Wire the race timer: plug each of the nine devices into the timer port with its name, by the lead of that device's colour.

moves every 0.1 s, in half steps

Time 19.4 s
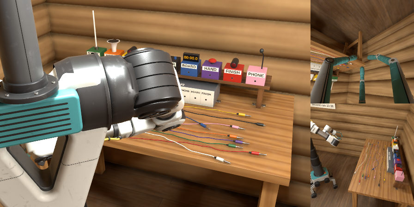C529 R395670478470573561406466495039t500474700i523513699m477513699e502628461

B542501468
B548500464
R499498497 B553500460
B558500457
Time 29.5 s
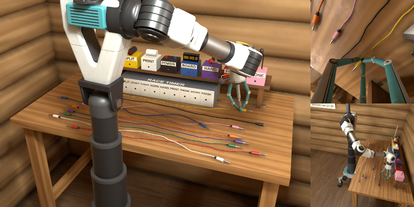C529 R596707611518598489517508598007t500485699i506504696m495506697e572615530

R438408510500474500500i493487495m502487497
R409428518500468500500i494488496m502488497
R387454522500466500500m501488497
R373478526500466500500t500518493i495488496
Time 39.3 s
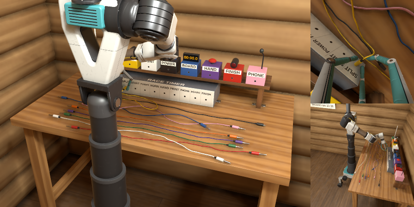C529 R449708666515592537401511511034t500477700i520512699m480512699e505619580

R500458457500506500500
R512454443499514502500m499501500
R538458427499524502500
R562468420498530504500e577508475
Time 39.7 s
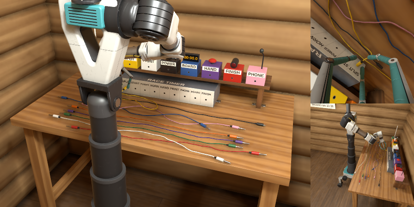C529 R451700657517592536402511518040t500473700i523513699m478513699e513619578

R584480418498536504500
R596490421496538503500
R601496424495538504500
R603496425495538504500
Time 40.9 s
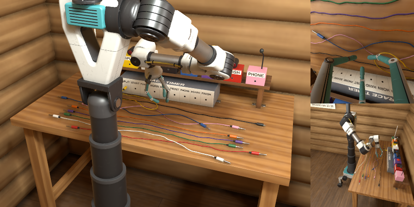C529 R505697615527595516436505576040t500473700i523513699m477513699e556626545

R603498425498538504500e567484415
R602496427495538504500
R602498427495538504500
R602496427496538503500
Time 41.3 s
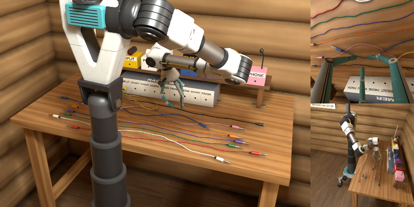C529 R524697601527596508455505589040t500473700i523513699m477513699e567623530

R603496425498538504500
R603496425498538504500
R603496425498538504500e548454405
R603496425496538503500
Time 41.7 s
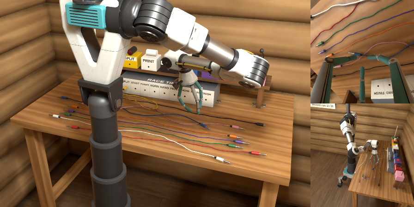C529 R542697587526597501477505597040t500473700i523513699m477513699e576618513

R604496426496538503500
R603498425497538505500
R603504425497538505500
R599512428498538504500
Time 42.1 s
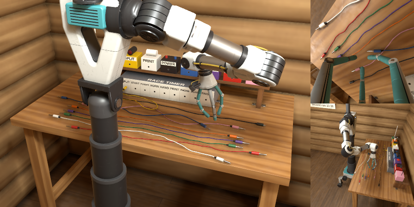C529 R561698574522597494500506600040t500473700i523513699m477513699e582609497

R587528437498534504500
R574540449498530504500
R552548462499522502500
R534544475500514500500
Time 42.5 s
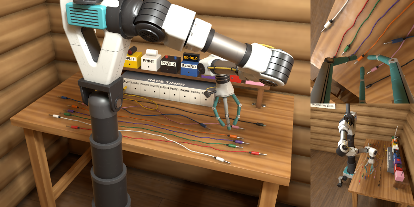C529 R575704564518598489519508598040t500473700i523513699m477513699e583604488

R515530485
R505512494
hold
R498498499498500499500
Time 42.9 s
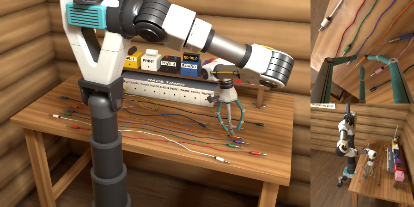C529 R577708562518598488521508597040t500473700i523513699m477513699e583605487

hold
hold
R497506501500502500500t500503500i498498500m502499500
R496516503t500505500i496497500m504497500
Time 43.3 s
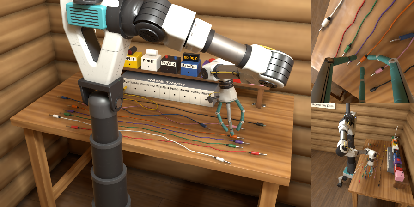C529 R577708562518598488522508597039t500474700i522513699m478513699e582605487

R498526504t500505500
R498530504502502501500t500501500i499500500m501500500
R498530504t500509498i489494497m510494497
R496526503t500502500i498499500m502499500e498506508
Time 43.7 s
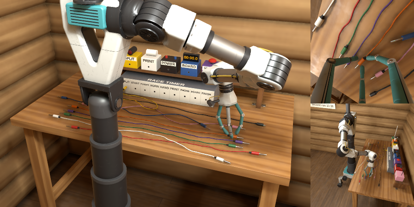C529 R577714563517598488523508597027t500480699i517510699m483510699e582608489

R497520501t500508498i491495497m509494497
R498514499t500497501i504502502m497502502
R499512497i505504503
Rt500503500i501502503m503498500
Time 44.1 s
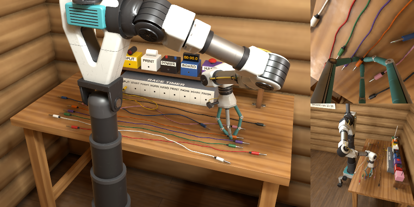C529 R577716563517598488523507597019t500482699i511505696m485509699e581608490

Rt500517494i486493496m521488491
R500510496498500499500t500529488i473485487m534480482
R500508496t500531486i470482484m531480482
Rt500531487i472480484m525479485
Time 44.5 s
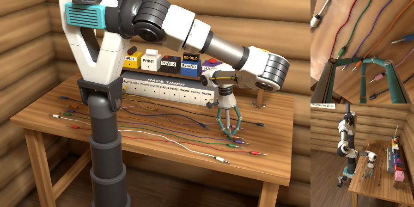C529 R577716563517598488523508597006t500486697i506505695m497507695e581609490

Rt500529488m523478486
Ri473479484
hold
Ri474478484m523477486
hold
R499502497t500528489i476479486m520477487
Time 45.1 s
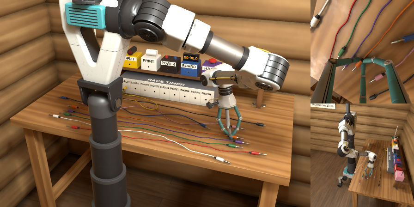C529 R577716563517598487523508597006t500486697i505504695m496506696e581609490

R499490497t500525491i479480488m516479490
R499472497500498500500t500523492i482481490m513480492
R496448500500490500500t500523492i484483491m512482493
R488426505501482498500t500516494i494488496m503488497
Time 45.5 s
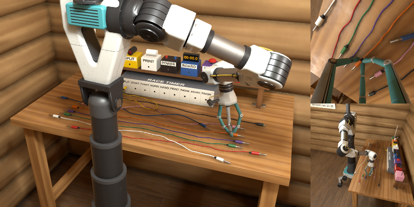C529 R577711563518598488520508598006t500484698i505503695m495504697e582607489

R471412516501474498500t500516495i496489497m501489498
R452408531501468498500t500515495m500489498
R428426546500462500500t500518494i496489497
R409452561500458500500t500519494i497490497m500490499
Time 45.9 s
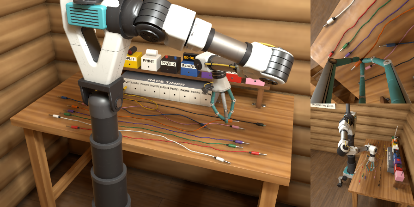C529 R569697569520598493500508600008t500484698i506503696m494504697e583604490

R398476569500458500500
R394488573500458500500t500518494i497489497e483540579
R392496572500458500500m500490498e479540584
R393498570501458498500e475538586
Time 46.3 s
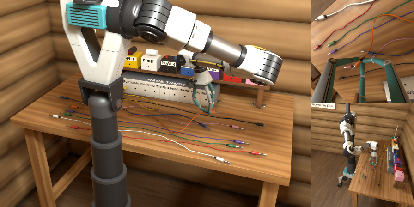C529 R550695582521598498474508596008t500484699i506503696m494504698e580611504

R393498570501458498500
R395496571501458498500
R393498570500458500500
R394498573500458500500
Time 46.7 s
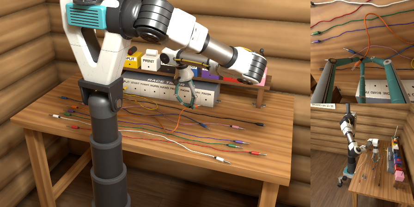C529 R532695596522597504450508586008t500484699i506503696m494504697e574618520

R395498571500458500500
R395498571503458499500
R393498570503458499500e451508585
R393498570503458499500
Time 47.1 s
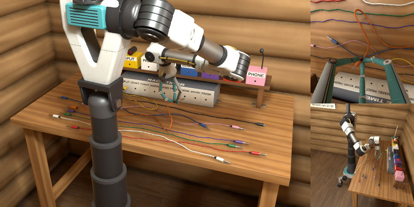C529 R514695609521597510430508571008t500484699i506503696m494504697e565622536

R394496573500458500500
R395500571500458500500
R398500573500458500500
R400504574503458499500
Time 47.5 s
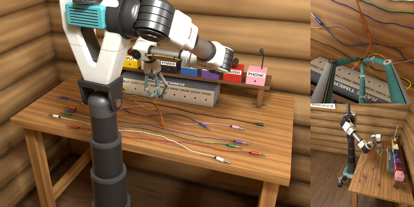C529 R495696623518597514414508550008t500484699i506503696m494504697e554622552

R412516581503458499500
R428530582502460501500
R457544577500464500500
R481548567502472501500t500520492i495487495m502489497
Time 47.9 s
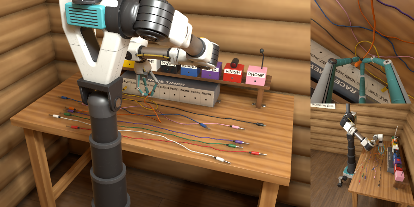C529 R484701637514597518405509529008t500484698i506503696m494504697e542622563

R499546549502480501500t500522491i493486494m504487496
R505536534t500523491i491484493m506485495
R503520520t500518494i495486496m501488498
R501508507t500515495i498490497m499491498
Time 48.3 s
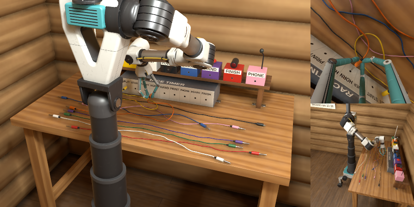C529 R485708643512597520403508522007t500484698i505503696m494504697e539622565

hold
R499498497501500498500t500518494m499491499
R498498499t500520493
hold
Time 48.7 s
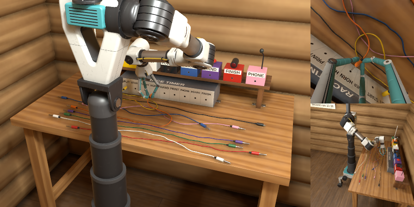C529 R485708643513597520403508522008t500484698i506504696m493505698e539623565

Rt500518494
R499498502500498500500
R502498505500494500500
R504500509500492500500
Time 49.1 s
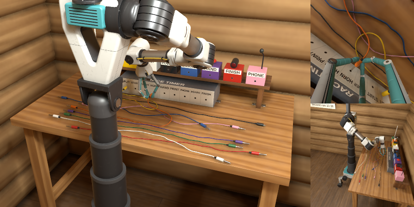C529 R485708644512597520402508520008t500484698i506504696m493505698e539622565

R504500509
R503498511
R502498510
R502498513
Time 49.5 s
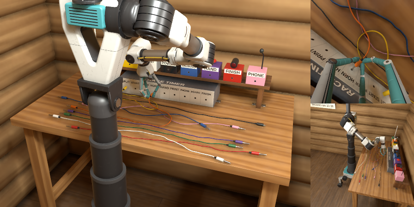C529 R486708646512597521402508519008t500484698i506504696m493505698e539622565

R502498510
hold
hold
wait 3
R496498500
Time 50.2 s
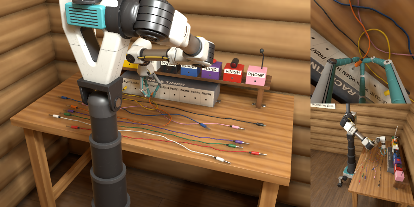C529 R487708647512597521402508519008t500484698i506504696m493505698e539621566

hold
R496498500
hold
hold
R498498504t501523491i494487495m504488496
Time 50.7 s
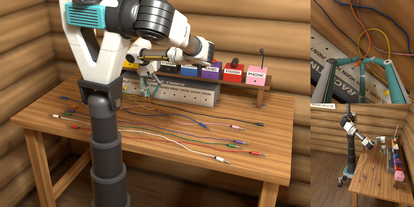C529 R486708647512597521402508519008t500484698i505504696m493505698e538621566

R502498510t501532486i483480489m515481490e497490510
R503498515t501534485i481478488m517480489
R504496518t501534484i482478487
R505494521t501538482i477475484m520477487
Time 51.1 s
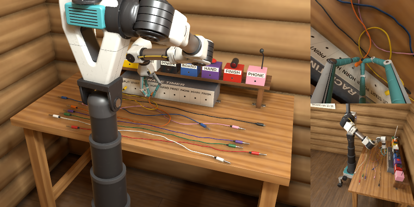C529 R487708649512597520402508519006t500485697i505504695m495505697e538620567

R506494523503500499500t501541479i473473480m524474483
R504496522505500498500t500542479i469470477m528472480
R506496523509500496500t501541480
R506494528511500497500m526472481
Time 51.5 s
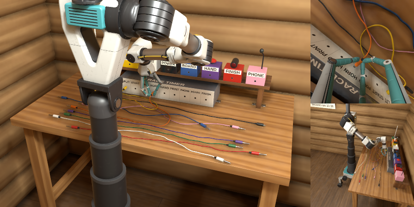C529 R488708651513597522402509519005t500485697i505503695m496504696e537620568

R508494531511500497500t500539482i462478475m538476473
R509494534
R511494540508498497500
hold
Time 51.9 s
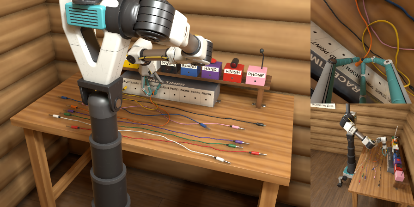C529 R489708653514596525402509520005t500485697i506504695m498505696e537620568

hold
hold
R500494513505496498500
R497496505508494497500
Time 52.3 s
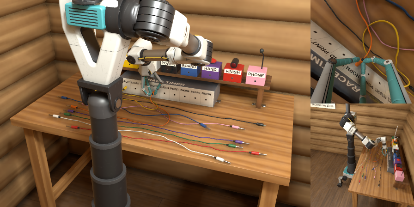C529 R489708653514596526402510519005t500485697i506504695m498505696e537620568

R494498495516490495500
R493500487522486493500t500530487i470482483m528481482
R491500486519488494500t500510497i490494496m511493495
Rt500499500i502500501m501500500
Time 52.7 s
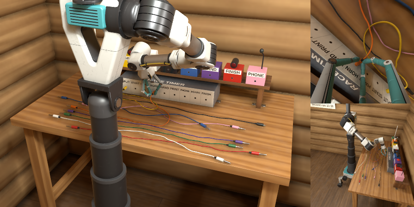C529 R489708652516592536402511514007t500484698i504504695m495505697e540622564

Rt500499500i503500501m501501500
Rt500499499i503501500m501501499
Rt500500499i503501500m500501499
Rt500498499i503502500m497502499
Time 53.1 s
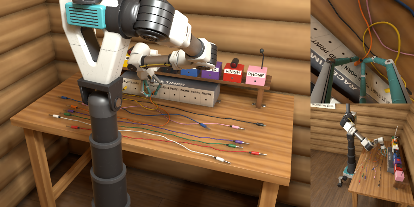C529 R488708652515592537402511513012t500480698i508505695m495506696e541623563

Rt500498500
Rm498501500
Ri503502501m497501501
Rt500499501i506503502m491503502
Ri507503503m490503503
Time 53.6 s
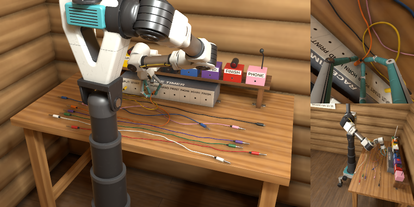C529 R488708652515592537401511513021t500478698i513508697m490509697e541623563

Rt500499501i506503502m492502502
Ri504502502m496501502
Rt500500501m497501501
hold
R496496498t500497500i503502500m496502500
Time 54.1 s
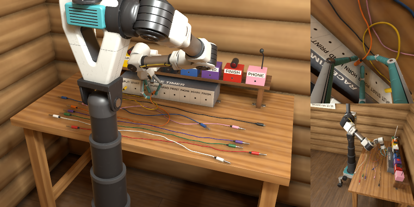C529 R488708652515592537402511513032t500477699i519511700m481512700e541623563

R494486490t500496500i504502500
R492474477500502500500
R496462460500508500500
R503456443499516502500
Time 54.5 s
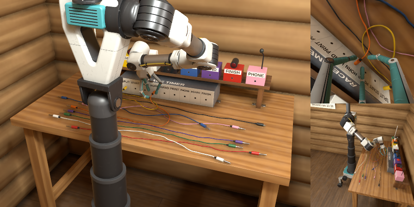C529 R487705649516592537402511515040t500474699i523513700m477513700e543622562

R521458425499526502500
R541466413498534504500e547502457
R560478407495540504500
R570488406495544504500
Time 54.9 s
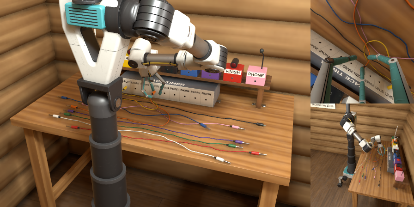C529 R494699634520592533406509533040t500474699i523513700m477513700e551623555

R575494408495544504500
R577494409497544505500
R579496410497544505500
R579496410495544504500
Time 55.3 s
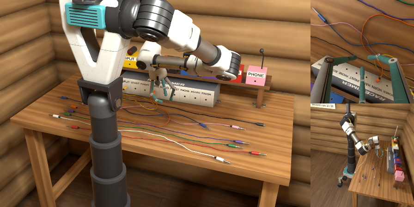C529 R508698617524594525418506556040t500474699i523513700m477513700e560625541

R579498410496544503500e548492421
R579496410496544503500
R579496410496544503500
R579496410497544505500
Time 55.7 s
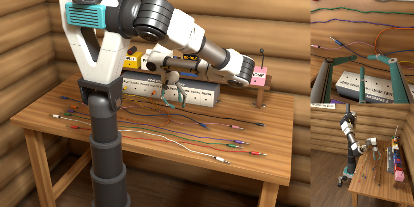C529 R523698601528595516436506576040t500474699i523513700m477513700e568623526

R579496410497542505500
R581496410497542505500
R581496410495544504500
R581496411495544504500e539454408
